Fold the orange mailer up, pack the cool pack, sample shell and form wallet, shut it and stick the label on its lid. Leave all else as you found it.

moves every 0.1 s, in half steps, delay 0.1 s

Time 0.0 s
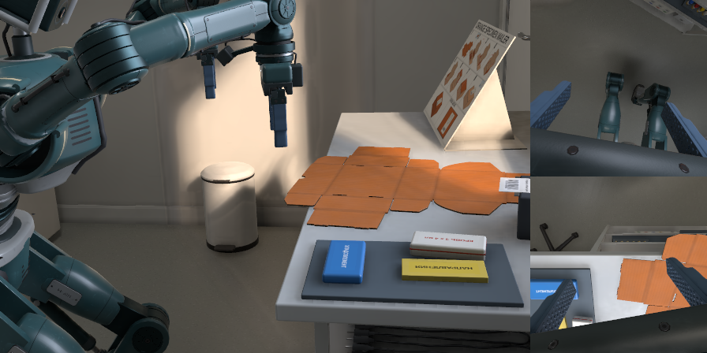C518 R502577543501600501495499600110e444534495 L466575640501600500505500400110e427532703

hold
B502501499
B506505495
B511510491
B517516486
B523520482
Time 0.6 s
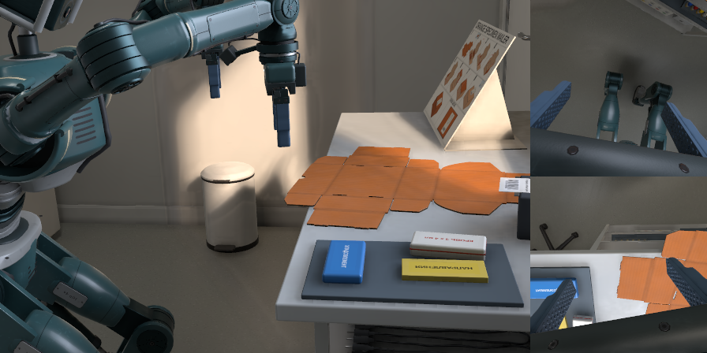C518 R504577543501600501497499600110e445534496 L470574641501600501503500400110e430532704

B527524478
B532528474
B536531471
B539534469
B541535467
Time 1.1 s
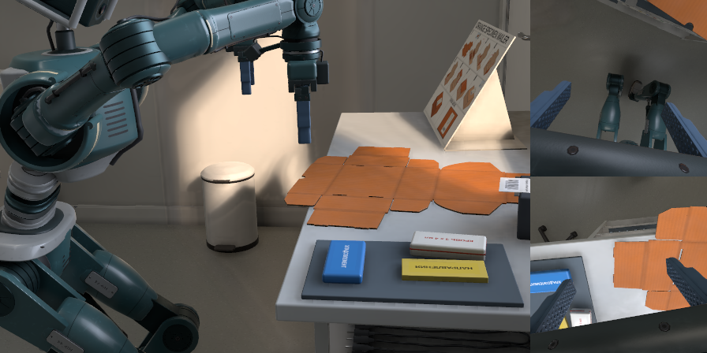C518 R514577546501600501506499600110e451534504 L489574646501600500494500400110e454532712

B541536466
B542536465
B542536466
B541535468
B538533469
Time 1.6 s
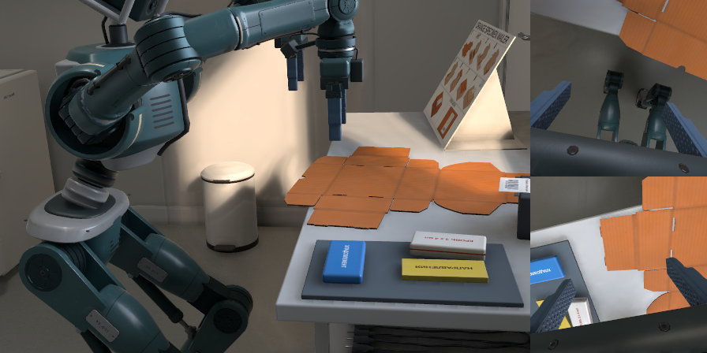C518 R530577549501600500518499598110e461534514 L517575651501600500482500402110e490532721

B536531471
B532528474
B527524478
B522520481
B517516486
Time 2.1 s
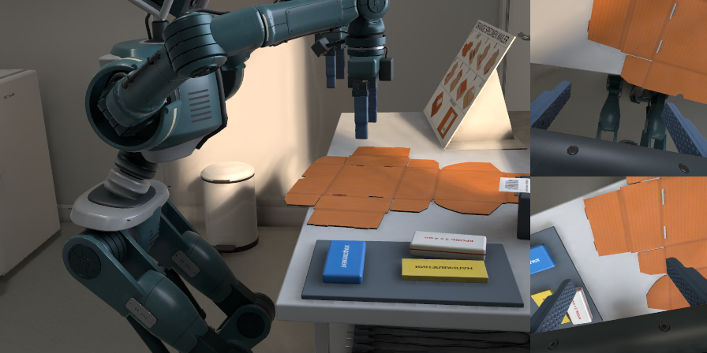C518 R541577549501600500528499596110e470534522 L539575652501600500472500404110e520532724

B512511490
B506505495
hold
hold
hold
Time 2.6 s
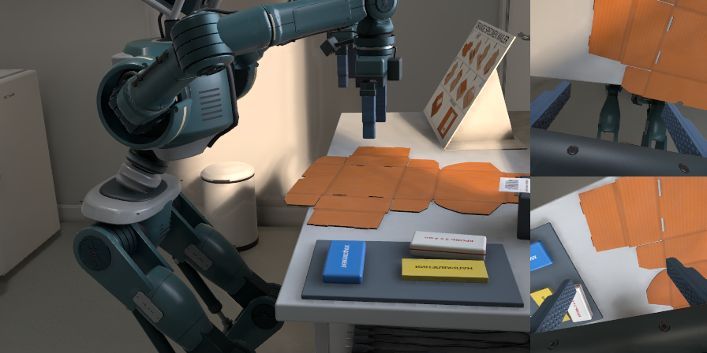C518 R544577549501600500530499595110e473534524 L544575652501600500470500405110e530532725

hold
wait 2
R500494500 L500494500
R500480500e500482500 L500480500e500482500
R500464500e500464500 L500464500e500464500
R500454500e500454500 L500454500e500454500
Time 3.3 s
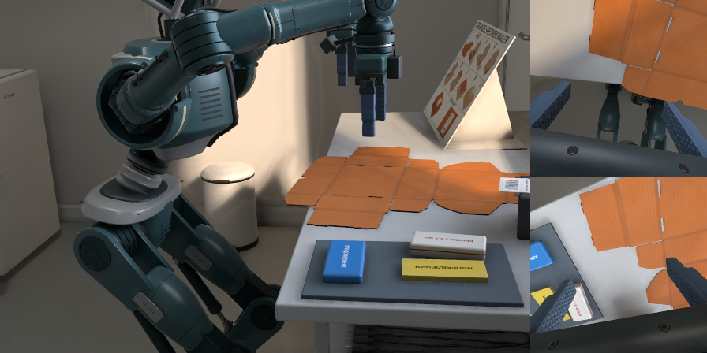C518 R544575549501600500530499595110e473532524 L544573652501600500470500405110e529531725

R500454500e500456500 L500454500e500456500
R500456500e500456500 L500458500e500456500
R500472500e501466498 L500472500e502466501
hold
hold
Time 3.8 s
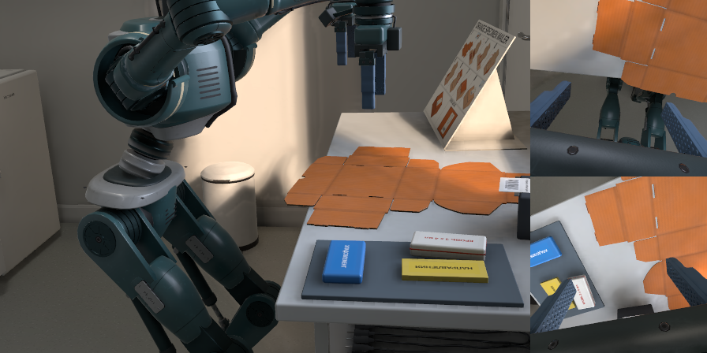C518 R544564549501600500530499595110e473521524 L544562652501600500470500405110e530519725

hold
hold
hold
R481522527507528494500 L500528487
R462548556511558487500 L503556475
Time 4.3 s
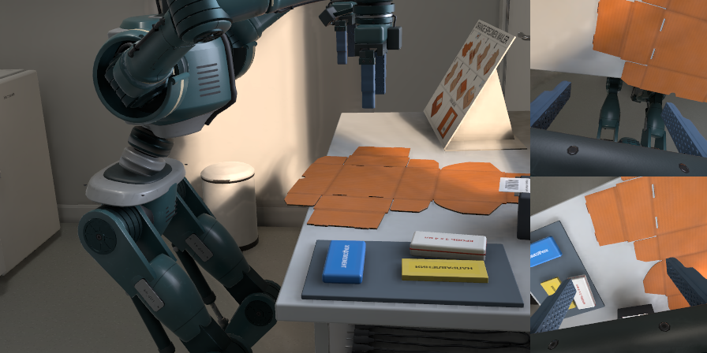C518 R544564549501600500530499595110e473521524 L544562652501600500470500405110e530519725

R456560567515570484500 L503568469
R460560568515568484500e462506477 L505568470e519516477
R461562571516568487500e470502484 L504570472e520516475
R463560570516568487500e482500491 L504568472e521518474
R468560569516568487500e494500498 L505568470e521522472
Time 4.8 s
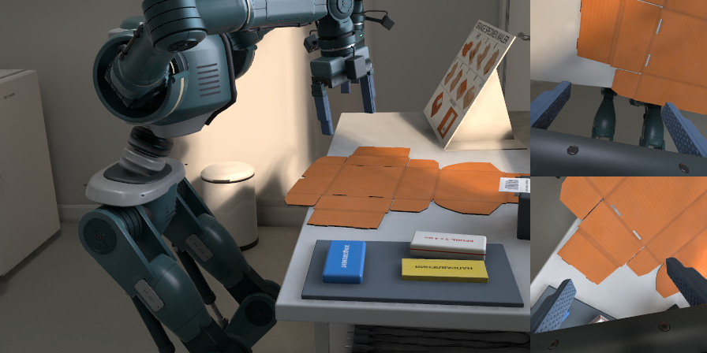C518 R534579565516598507576483563110e464523517 L545578645501600500470501405110e535524719

R472560569514568486500e510494508 L505566470499500502500e520524469
R478556564515568484500e523488517 L504562474e517522472
R483550562516570485500 L505558476
R484550560516568487500 L505558476
R480558565513562488500 L504562472
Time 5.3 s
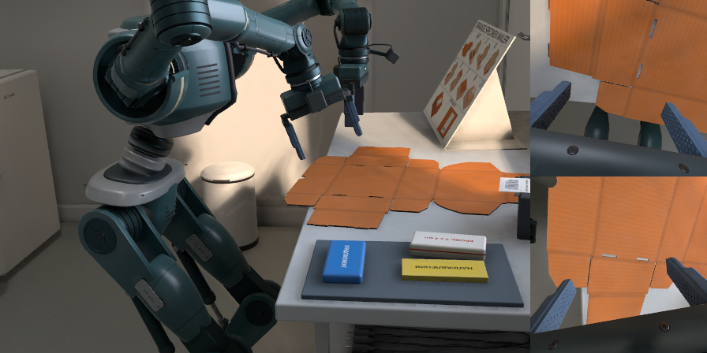C518 R527594583534594505594466505110e468521520 L546595637500600500470500405110e540530711

R474562563511544489500 L504562474
R465562553507522494500 L505554476
R467548537 L503540482
R483522517e522506517
hold
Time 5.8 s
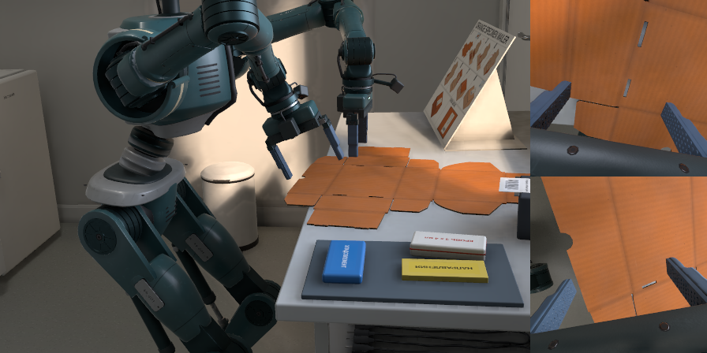C518 R520609597541591500588461473110e485524532 L547610631500600500470500405110e544537703

hold
L500500500
hold
R503504499 L500504500
R511530493 L498526499
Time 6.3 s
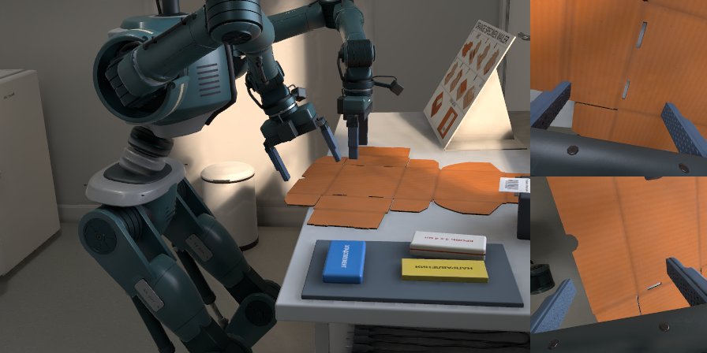C518 R519610598541591500588461472110e486523533 L547611631500600500470500405110e544537703

R519558490 L498550499
R523560489 L500548500e505520491
R522542491 L500530500e503508493
R517504496501502503500 L500514500
R515472495504502508500
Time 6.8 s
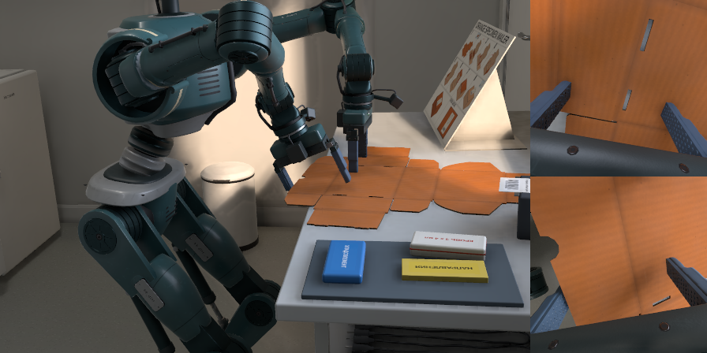C518 R524621596540591500588461472110e490531533 L547618631501600500470500405110e545540702

R522446493510498514500
R533436491518496522488 L498514499
R540442491523496524500
R541456492526498522477e473504475
R537474492526498522500
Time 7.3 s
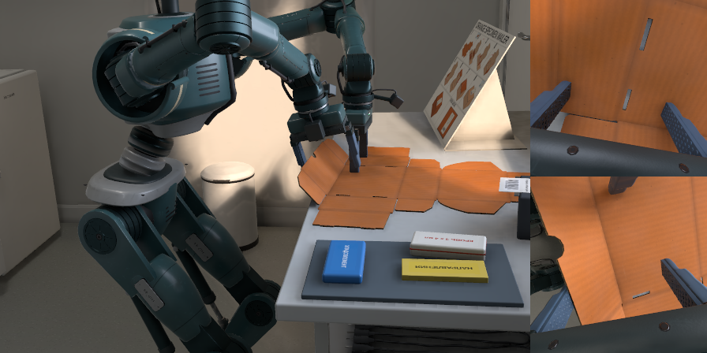C518 R530608594524596513593480471095e482526527 L548618630501600500471500404110e545540702

R530488494522498521478
R520498499515500516500
R511504500508500512479
R500510504506500507500
R495516507503500503479
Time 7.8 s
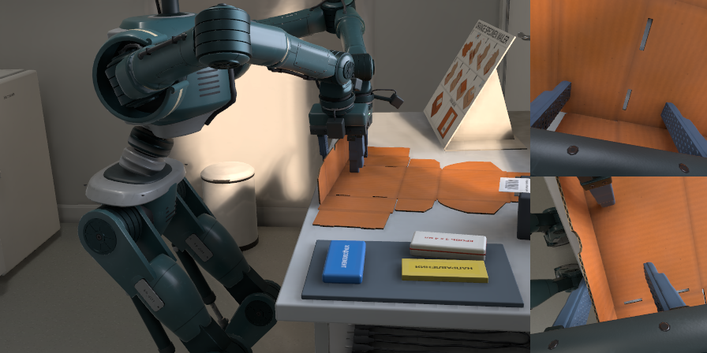C518 R535606593510596527595499470055e482532525 L548618630501600500471500404110e545540702

R490516509
R489512507500502500479
R489508507
R490504505500500500479
R490502505
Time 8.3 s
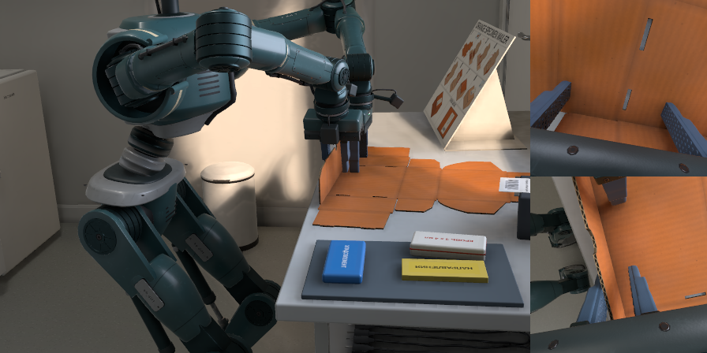C518 R531609595509596528595500470021e482533524 L548618630501600500471500404110e545540702

R490502505501500498484
R490502503
R493502502
R495502502499502502500
hold
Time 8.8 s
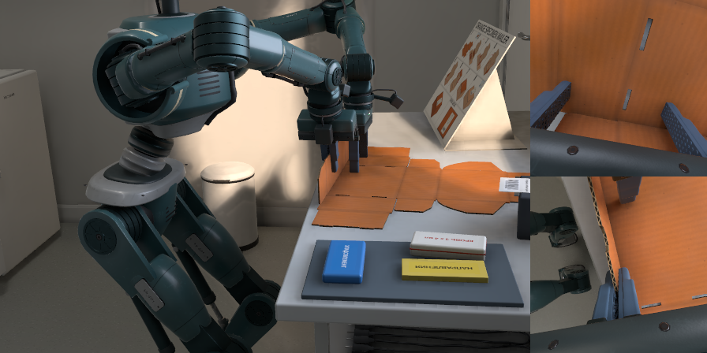C518 R529609596510595528596499470003e481533524 L548618630501600500471500404110e545540702

R497502501
hold
L498508506
L503476527
L511444555499498502500
L525438582
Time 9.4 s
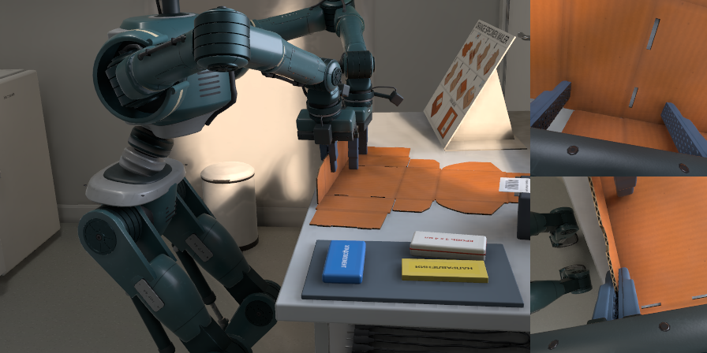C518 R529609596509595528595500470003e481533524 L548615634500600500470500405110e544539704

L530462603
L527484615e457500603
L514494612
L474500576
L443506532
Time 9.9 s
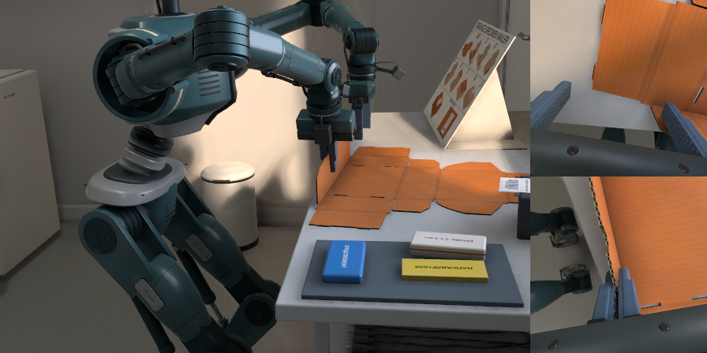C518 R529609597509595528595500470003e481533524 L553607661500600499471499404110e534537730

L473504481
L524500447
L547502421
L538502410e542488411
L506504404
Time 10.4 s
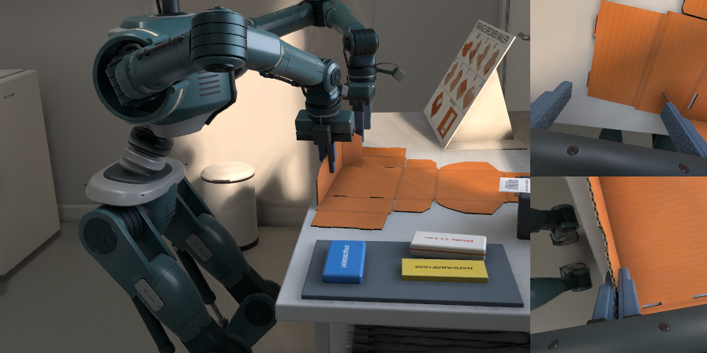C518 R528609595508596528596500472003e480533523 L554608653501600501473501404109e536537727

L487502410
L469500429
L460500453
L457500473
L463500486
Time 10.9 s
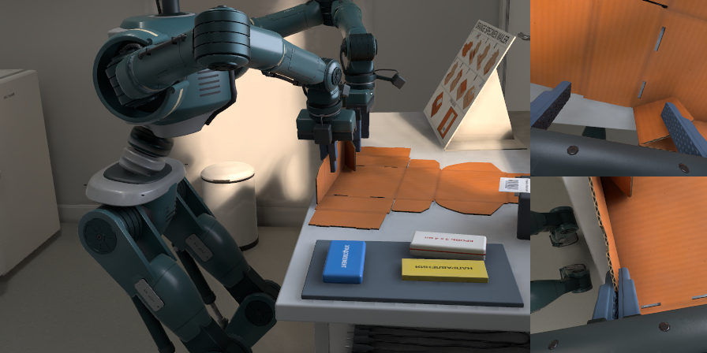C518 R528609596509596528595500470003e481532524 L548608635500600500471500404110e542536709

L479500494500500500500
hold
hold
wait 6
L505500498
L544496486e502498488
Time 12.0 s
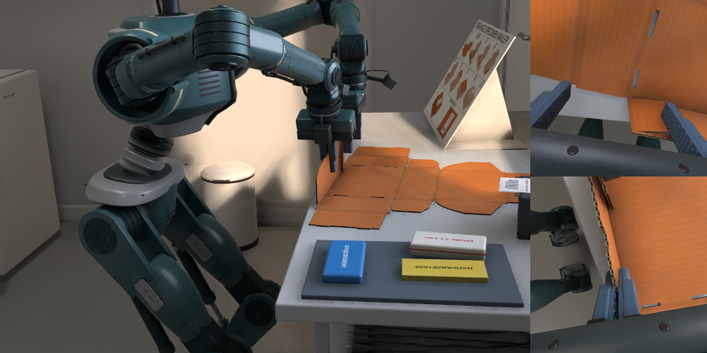C518 R528609596509596528595500470003e481532524 L545608634501600500471500404110e543535707

L588490477497500501484e505502474
L614490481490500505500
L616492488478500507470
R500498500502502501500 L608496496471500508500
R501494498504502500500 L594502499467500507474
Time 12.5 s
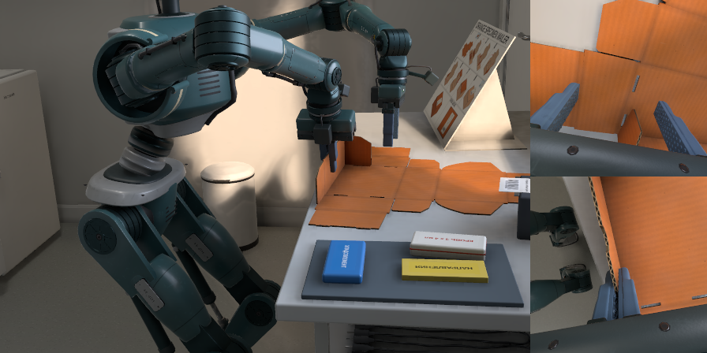C518 R528609597509596528595500470003e481532524 L568606630496599490471489405087e544538705

R499486497507500498500 L579524500467500507500
R499480497510500497500 L560542499472500507489
R499480497510500497500 L537542499481500506500
R499484497509500499500 L517526500489498502500
L506510500
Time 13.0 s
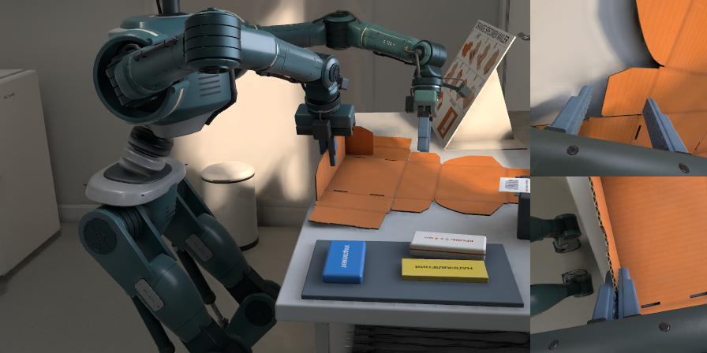C518 R528605596511594533595500469003e478533521 L584613630489594468472466410063e545551707

L502504501
R500500500
hold
L500500496
L494498476
L488490457503500499500
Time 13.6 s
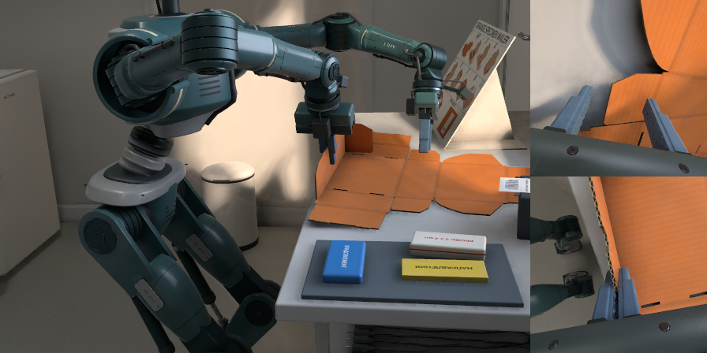C518 R528605596511593534595500470003e477533520 L584614630490594466473465410063e545552708

L485468456507502498500
R500504500500500500500 L488448463512500496497e502458460
R502512507498498499500 L483454453512500496500e502462449
R503522510493498502500e521492518 L479474443511500498488e502474439
R502526507492498504500 L480502439514500497500
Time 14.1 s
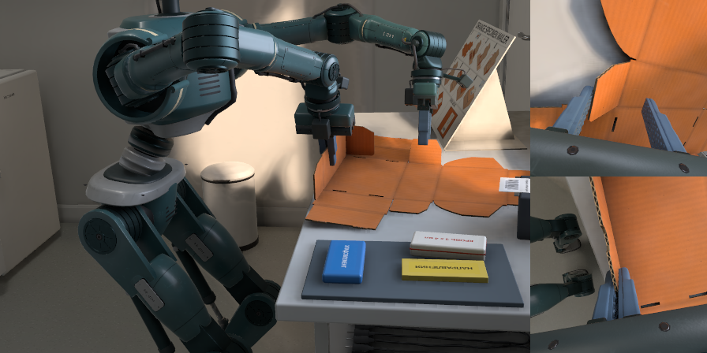C518 R528606595511594532595500468003e478533521 L582605619493596473472472408060e546546697

R500522504495496502500 L482520440517500496491
R499518502 L485536449519500494500
R499512502 L488546463517500496496
L493548478512500496500
L498542489508500496500
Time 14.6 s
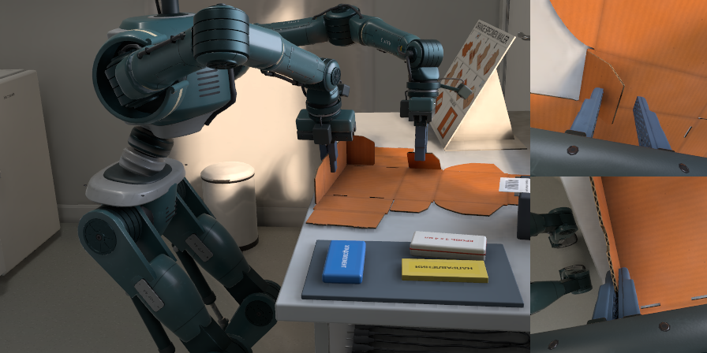C518 R529609596510596527595499469003e481532524 L577611605496599488471487405038e545546678

L500526494
L501510498
L502502501500500500500
L503498503502500501495
L514482520504500500500
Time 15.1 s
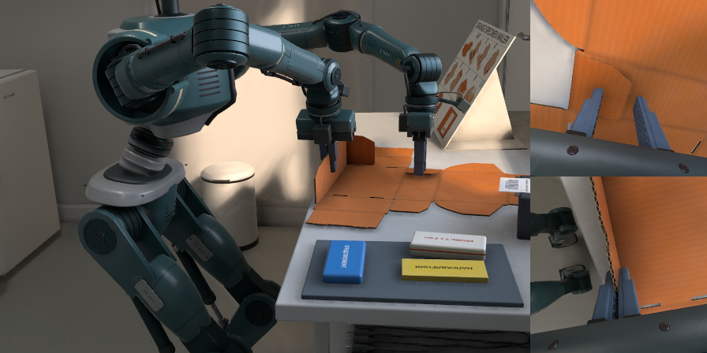C518 R529609596510596527595499469003e481532524 L576616604498600491471491405038e545548675

L526468538509500499491
L535478549514500507500
L540500553516500519496
L530512539514502526500
L522514527510502525500
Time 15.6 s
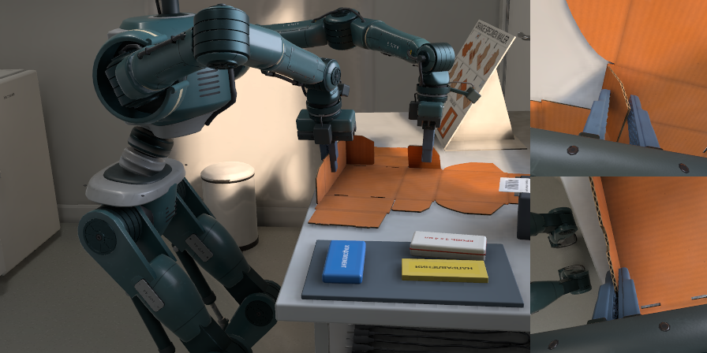C518 R529609597510596528595499469003e481532524 L583612613492600501471498404022e545548674

L510510514507500515500
hold
hold
hold
hold
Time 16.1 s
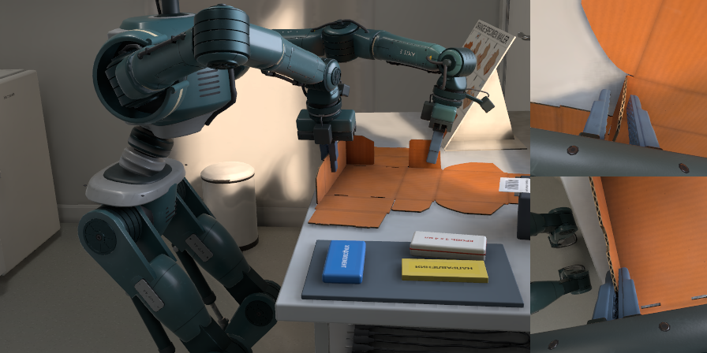C518 R529609597510596528595499469003e481532524 L585614617480598506471500404022e543553666

L503500499500500500497
hold
hold
L500502500500500500497
hold
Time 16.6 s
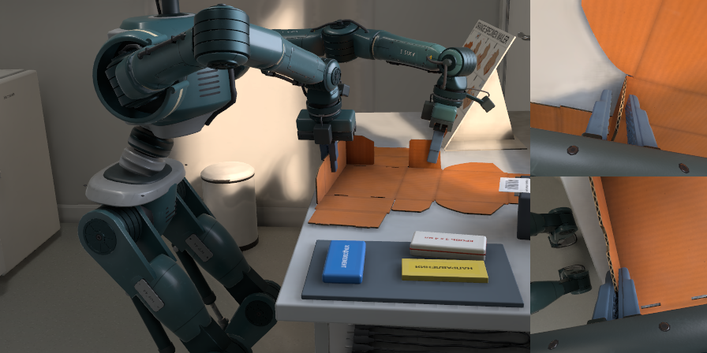C518 R529609597510596528595499469003e481532524 L586614617480598506471500404019e543553665

L500500500500500500497
hold
hold
L502502501500500500497
hold
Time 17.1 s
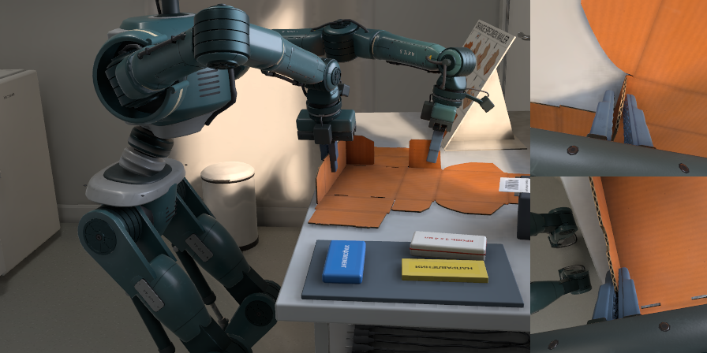C518 R529609597510596528595499469003e481532524 L585614617480598506471500404013e543553666

L501502498500500500497
L501500498
L504500501500500500497
hold
hold
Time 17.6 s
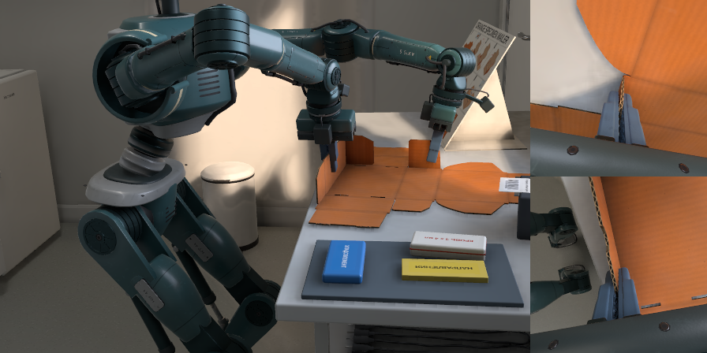C518 R529609597510596528595499470003e481532524 L585614617480598506471500404003e543553666

L503500503501498498507
hold
hold
L504502501502500501500
hold
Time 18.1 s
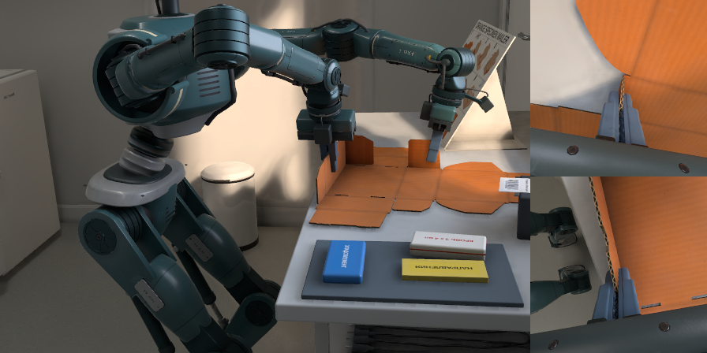C518 R529609597510596528595499470003e481532524 L585614617480598505471499404003e543552667

hold
hold
R498518499 L504494501497498486500
R498522499 L499488502493498472500
R498524499 L496482505489498460500
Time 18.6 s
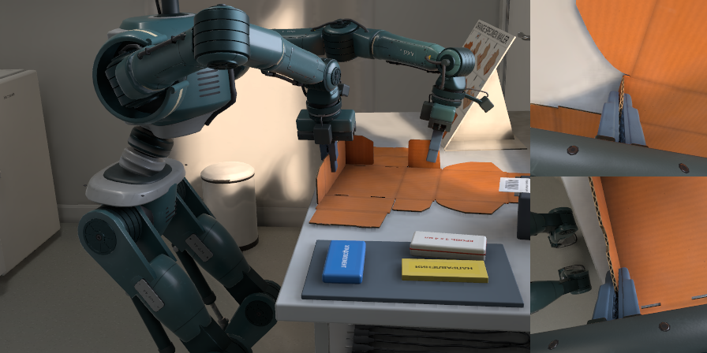C518 R529609597510596528595499470003e481532524 L585614617483598505471500404003e544551669

L491480507487500455500e506436592
L488480508485500449500
L484482509485498448500
L479486509484498447507
L475486510484500447500
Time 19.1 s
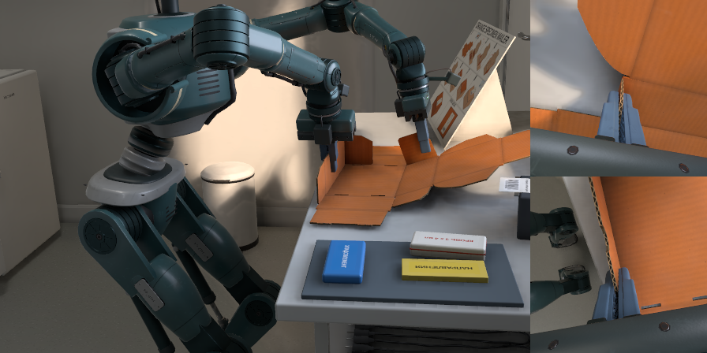C518 R529609597510595528596499471003e481532524 L583608618525597493471501404003e545536690

L463492512486502456500
R499524497 L452500514489502466500
L439514514491502473500
L434526516494502481500
L443536515496502488500
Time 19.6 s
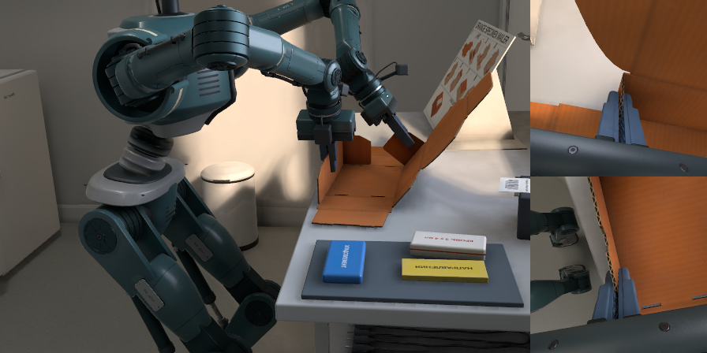C518 R528609597509595529596499472003e481532524 L574605621562577482472500404003e542529698

L458538510496502492500
R501520496 L476532506498502493500
R503512497 L491522501498502493500
R508508496499506504500 L503514499500502496500
R515504495 L512510496499502497500
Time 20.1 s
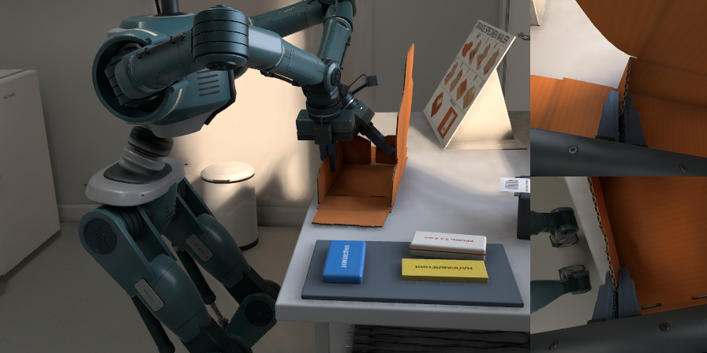C518 R528609597509595529596499472003e481532524 L565610624570568479471500404003e544533697

R526504495497508501500 L524508494500504500500
R534504494498508499500 L535508492499504502500
R544504491498508499500 L545508489499504502500
R544504491497508501500 L545508487499504502500
R533504493497508501500 L533508491502504501500
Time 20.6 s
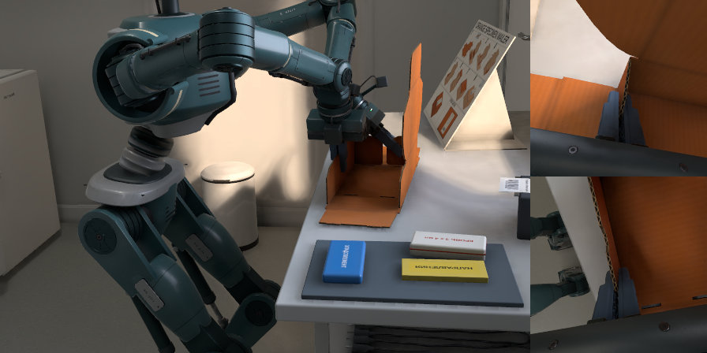C518 R535609596510595529595500468003e484534525 L572610621571566476468500405003e544534698

hold
hold
L499508502499500502500
hold
hold
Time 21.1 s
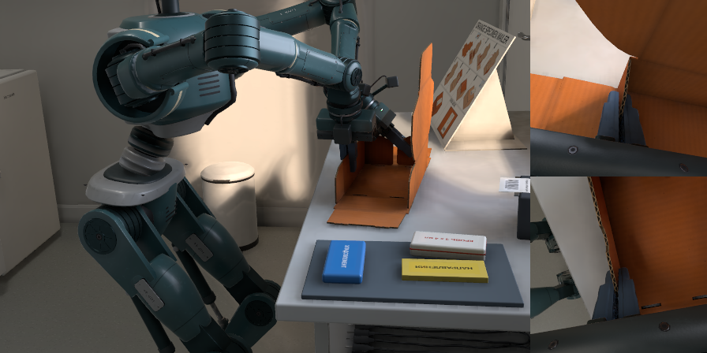C518 R539609595510595528594500466003e485534527 L577610620570566475466500406003e544534698

L495512502501500503508
L492516504
L492520504
L492524504
hold
L494522504500500500500
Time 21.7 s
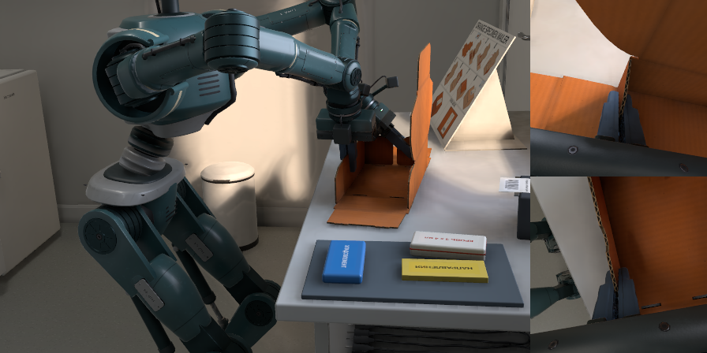C518 R539609595510595528594500466003e485534527 L576610620570567475466500406003e544535698

L494522504
hold
hold
R504502495499502502512 L494522504500500500490
R502500490497500501526
R498496476491498501500
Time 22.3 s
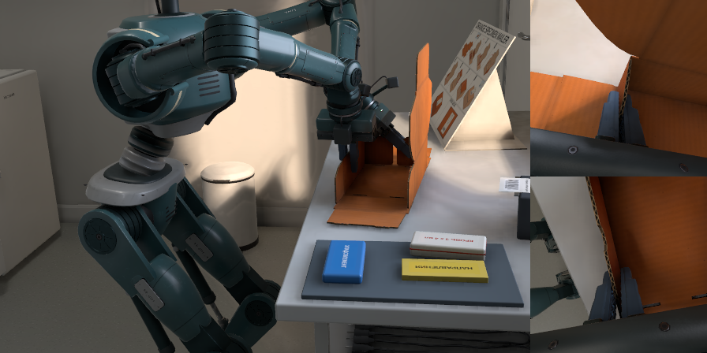C518 R539610595510595528594500466012e485534526 L576611620570567475466500406003e544535698

R491494456483500500524
R480496416465502497500e472458494
R474494381449504494514
R492492386459502495500 L494524504
R518492411481502499508
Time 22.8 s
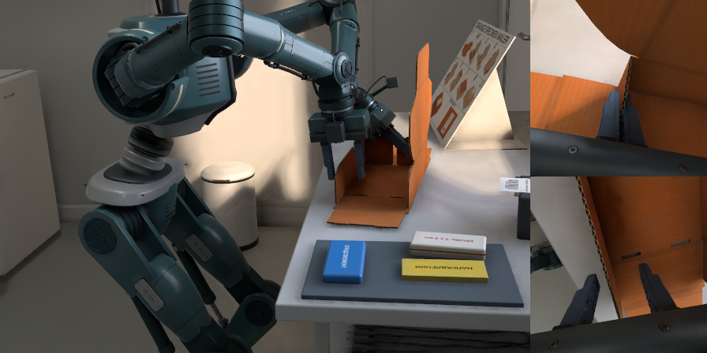C518 R534608575513599501594488467049e480527525 L576611620570567475466500406002e544535698

R553496445
R575500481497500501506
R582500520
R569500543500500500511e558502551
R537500531511500500500
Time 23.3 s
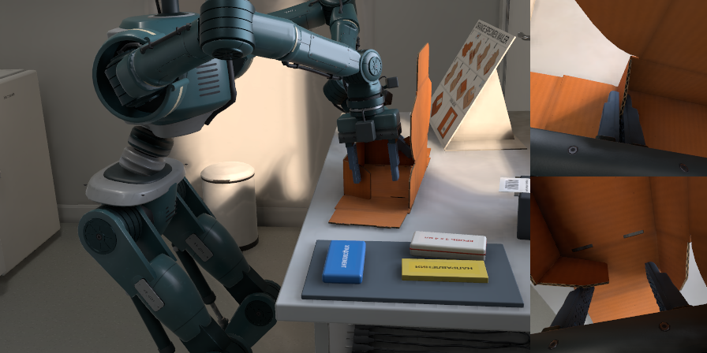C518 R550607569513599496594487467067e484529528 L576611620570567475467500406002e544535698

R506500500523498500516
R477502453546498498500
R461504421562498495519
R464506414568498489500
R481506427562500483512
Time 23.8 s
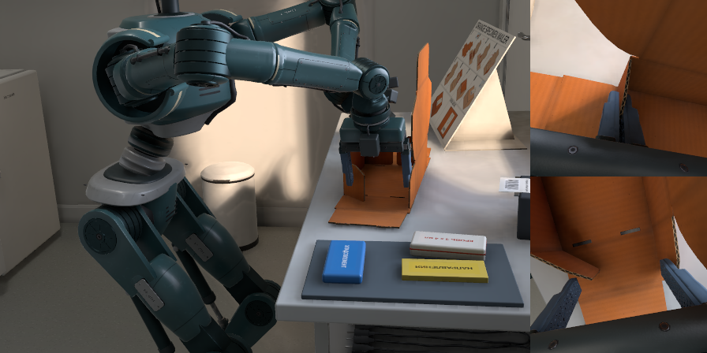C518 R547607560515594531594497466101e474537517 L576611620570567475467500406002e544535698

R503506452545502483500
R515504476528500489500
R517502496
R509502499503500499500
hold
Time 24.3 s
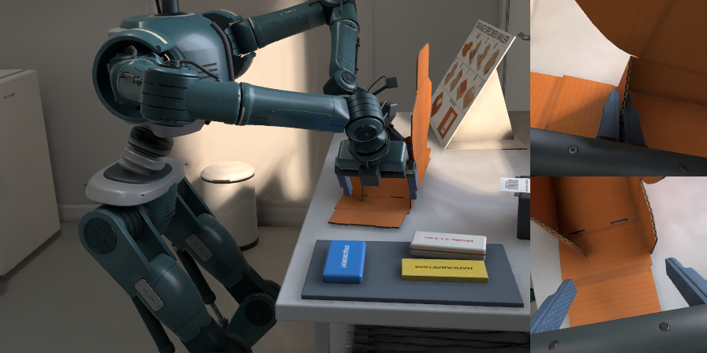C518 R548608551523579557594497465109e462550509 L576611620570567475467500406002e544535698

hold
R512500530499498502500
R520500555499496502486
R515502546497498501500
R501502520497500501475
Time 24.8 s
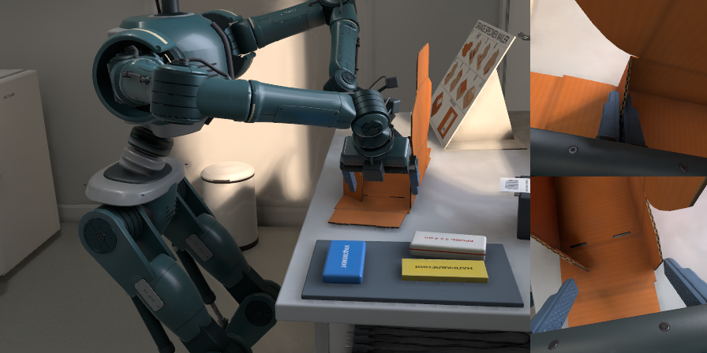C518 R550608558522579557594498466100e465550511 L576611620570567475466500406002e544535698

R493500508496500500500e497484501
R488500508496500500479e496484500 Le503508493
R487500517495500502500e496492499
R490500522495500502479e502492501
R494502532492500504500e512488507
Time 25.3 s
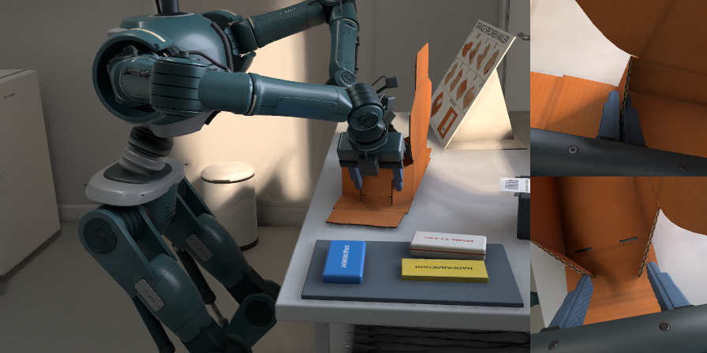C518 R548608561522582553594497466061e465548511 L576611620570567474465500406002e544534698

R504500540490498505490e527482514
R510500548485498507490e540476524
R515500551480500507509e553466535
R517502558482498508500 L499524502
R516504559483496506527
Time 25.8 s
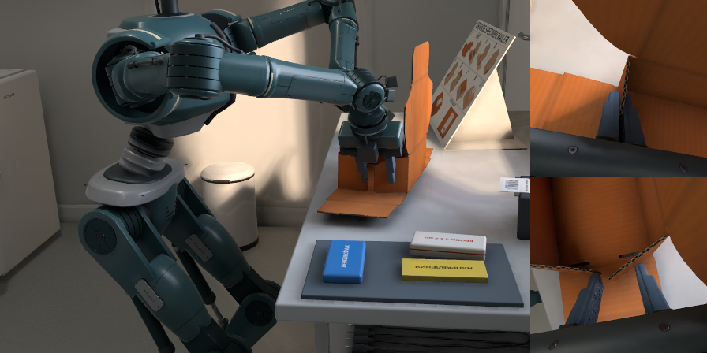C518 R550607570520588542593496464045e472542515 L576611621569568474466498406003e544534699

R511506549487494506500
R507510545489490507522
R504514540489490507500
R505516538487492506517
R504518536486492508500
